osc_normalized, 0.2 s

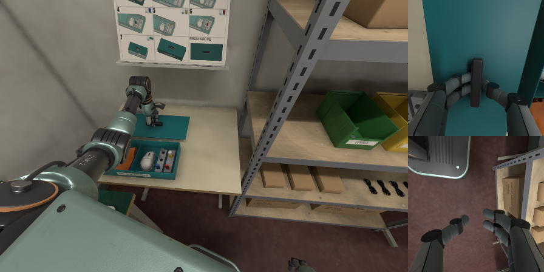R 221 -259 774, 17 -5 -98, 97 17 16, 24, tips 0 -21 146, 12 20 146, -12 20 147. L 587 506 873, 1 0 -100, -95 -30 -1, 12, tips 0 15 145, 12 -14 146, -12 -14 146. Base. Head 22 50. Camera 125 30 1490, 60 24 -77, 37 -93 0

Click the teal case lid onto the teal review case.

[0.000, 0.000, 0.000, 0.000, 0.000, 0.000, 0.61, 0.000, 0.000, 0.000, 0.000, 0.000, 0.000, 0.000, 0.000, 0.000, -0.125, -0.023, 0.152, 0.014, -0.032, 0.000, 1.00, 0.000, 0.000, 0.000, 0.000, 0.000, 0.000, 0.000, 0.000, 0.000, 0.000, 0.000, 0.000, 0.000, 0.000]
